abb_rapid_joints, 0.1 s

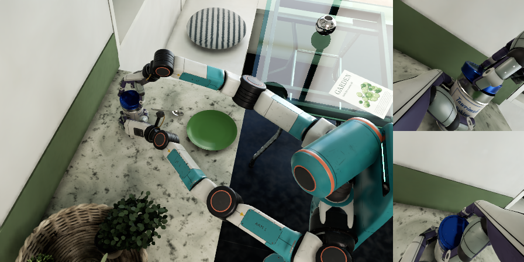R joints 98 32 -61 49 -119 72 -138, 784 -279 143, 11 29 -95, 93 -37 0, 78, tips 15 1 123, 24 94 122, 6 93 123, -8 29 66, -17 31 57. L joints 84 -20 -70 26 15 -21 128, 783 -274 62, 38 -86 -34, -92 -40 -1, 70, tips 17 -4 123, 21 -90 123, 5 -88 123, -12 -87 120, -28 -85 106. Torso joints 300. Camera 358 608 1210, 12 -60 -80, -97 -23 3
T_ROB_R: MoveAbsJ [97.6,31.6,-61.3,49.3,-118.7,72.2,-138.4], vmax, fine, tool0;
T_ROB_R: g_MoveTo 77.6;
T_ROB_R: Set_thumb [14.7,0.9,123.3];
T_ROB_R: Set_index [23.9,94.2,121.9];
T_ROB_R: Set_middle [5.8,92.8,123.0];
T_ROB_R: Set_ring [-8.0,28.8,65.8];
T_ROB_R: Set_little [-16.5,31.1,57.1];
T_ROB_L: MoveAbsJ [83.7,-19.5,-70.5,26.2,15.3,-21.1,127.5], vmax, fine, tool0;
T_ROB_L: g_MoveTo 70.3;
T_ROB_L: Set_thumb [17.4,-3.7,123.4];
T_ROB_L: Set_index [21.4,-89.8,122.7];
T_ROB_L: Set_middle [4.9,-88.4,122.9];
T_ROB_L: Set_ring [-12.0,-86.8,119.6];
T_ROB_L: Set_little [-27.8,-85.1,105.6];
Set_torso [300.1];

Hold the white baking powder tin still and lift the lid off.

T_ROB_R: MoveAbsJ [99.0,30.9,-61.4,47.7,-118.5,73.1,-139.2], vmax, fine, tool0;
T_ROB_R: g_MoveTo 62.9;
T_ROB_R: Set_thumb [21.1,57.9,105.3];
T_ROB_R: Set_index [21.9,64.5,122.8];
T_ROB_R: Set_middle [5.3,61.9,116.9];
T_ROB_R: Set_ring [-8.1,28.8,63.8];
T_ROB_R: Set_little [-15.9,31.4,57.5];
T_ROB_L: MoveAbsJ [83.7,-20.0,-70.5,25.1,15.7,-21.2,127.3], vmax, fine, tool0;
T_ROB_L: g_MoveTo 55.9;
T_ROB_L: Set_thumb [18.4,-58.8,104.4];
T_ROB_L: Set_index [19.8,-60.6,122.5];
T_ROB_L: Set_middle [4.3,-71.5,120.6];
T_ROB_L: Set_ring [-12.6,-81.5,119.6];
T_ROB_L: Set_little [-27.8,-85.0,105.6];
